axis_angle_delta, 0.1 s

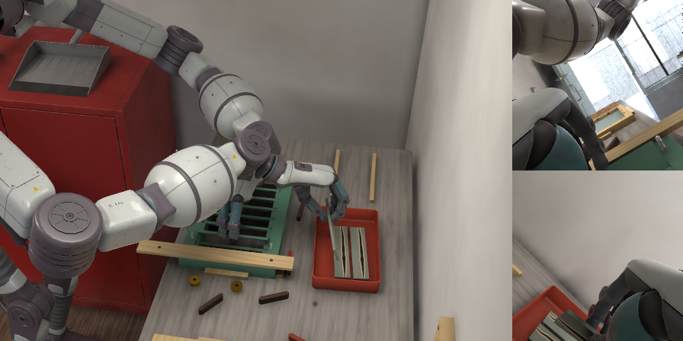R 863 7 108, 37 -5 -93, 90 26 35, 1, tips 21 48 152, 34 69 155, 8 69 154. L 647 -74 62, -4 -59 -81, -4 81 -58, 30, tips 19 -3 154, 30 -53 143, 7 -53 139. Base. Camera 986 -1156 1167, -19 76 -63, 97 24 -1

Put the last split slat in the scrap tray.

right position: 0.8 1.2 -1.1; rotation: -0.02 -0.55 -0.83 6.6; gripper: 0.0; thumb: 0.1 1.6 -0.6; index: -0.2 -0.8 -0.3; middle: 0.0 -0.8 -0.4
left position: 0.0 -0.2 -0.1; rotation: -0.99 -0.16 -0.02 0.3; gripper: 1.5; thumb: 0.1 -1.2 0.1; index: 0.0 0.3 -0.1; middle: 0.0 0.4 -0.3
